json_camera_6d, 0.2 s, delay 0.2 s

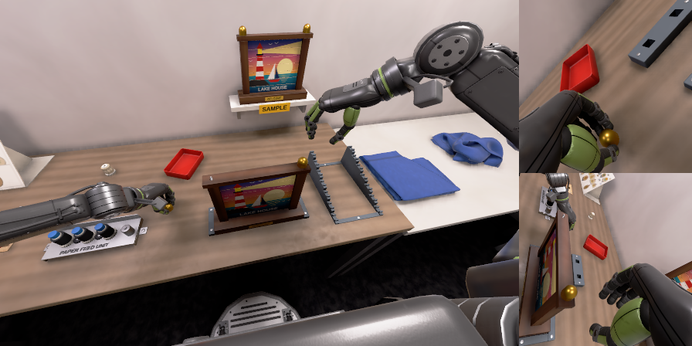R 155 -90 420, -9 61 79, -93 -34 16, 36, tips 15 22 124, 21 73 126, 4 73 126, -12 73 122, -28 75 110. L -316 117 598, 0 67 74, -7 74 -67, 18, tips 15 -30 124, 21 -64 125, 4 -63 125, -13 -58 122, -27 -60 110. Base. Camera 554, 0 -67 -74
{"right": {"position": [0.155, -0.090, 0.420], "rotation": [-0.369, 0.718, -0.590, -0.925, -0.343, 0.161], "gripper": 0.036, "thumb": [0.015, 0.022, 0.124], "index": [0.021, 0.073, 0.126], "middle": [0.004, 0.073, 0.126], "ring": [-0.012, 0.073, 0.122], "little": [-0.028, 0.075, 0.110]}, "left": {"position": [-0.316, 0.117, 0.598], "rotation": [0.997, 0.055, -0.049, -0.073, 0.742, -0.667], "gripper": 0.018, "thumb": [0.015, -0.030, 0.124], "index": [0.021, -0.064, 0.125], "middle": [0.004, -0.063, 0.125], "ring": [-0.013, -0.058, 0.122], "little": [-0.027, -0.060, 0.110]}, "base": [0.000, 0.000, 0.000]}

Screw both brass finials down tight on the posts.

{"right": {"position": [0.115, -0.072, 0.397], "rotation": [-0.177, 0.732, -0.658, -0.984, -0.139, 0.110], "gripper": 0.036, "thumb": [0.015, 0.021, 0.125], "index": [0.021, 0.073, 0.126], "middle": [0.004, 0.073, 0.126], "ring": [-0.012, 0.073, 0.122], "little": [-0.028, 0.075, 0.110]}, "left": {"position": [-0.316, 0.102, 0.582], "rotation": [0.997, 0.056, -0.048, -0.073, 0.741, -0.668], "gripper": 0.003, "thumb": [0.016, -0.046, 0.119], "index": [0.020, -0.053, 0.122], "middle": [0.004, -0.057, 0.123], "ring": [-0.013, -0.058, 0.122], "little": [-0.027, -0.059, 0.110]}, "base": [0.000, 0.000, 0.000]}
